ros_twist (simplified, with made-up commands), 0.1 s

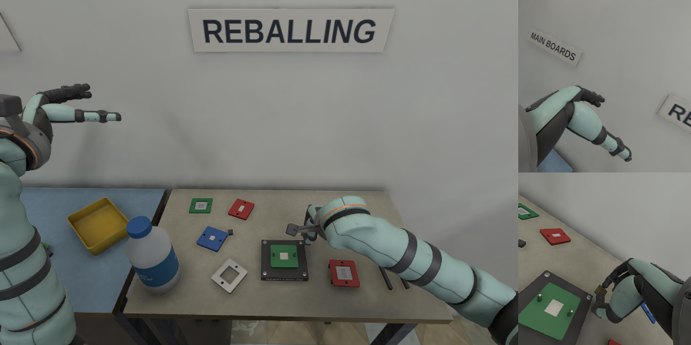R 445 -165 58, 6 20 -98, 96 -27 1, 6, tips 15 25 91, 15 51 92, 5 37 55. L 508 196 373, 69 -70 -19, -73 -67 -17, 81, tips 13 10 103, 18 -89 104, 3 -89 105. Base. Camera 93 -20 551, 76 -8 -64, -11 -99 0

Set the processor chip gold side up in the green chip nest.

right_twist: {linear: {x: -0.083, y: 0.144, z: -0.006}, angular: {x: -0.02, y: -0.03, z: 0.64}}
right_gripper: {position: 0.000}
right_thumb: {thumb_x: 0.000, thumb_y: 0.000, thumb_z: 0.000}
right_index: {index_x: 0.000, index_y: 0.000, index_z: 0.000}
right_middle: {middle_x: 0.000, middle_y: 0.000, middle_z: 0.000}
left_twist: {linear: {x: 0.000, y: 0.000, z: 0.000}, angular: {x: 0.00, y: 0.00, z: 0.00}}
left_gripper: {position: 0.081}
left_thumb: {thumb_x: 0.000, thumb_y: 0.000, thumb_z: 0.000}
left_index: {index_x: 0.000, index_y: 0.000, index_z: 0.000}
left_middle: {middle_x: 0.000, middle_y: 0.000, middle_z: 0.000}
cmd_vel: {linear: {x: 0.000, y: 0.000}, angular: {z: 0.00}}
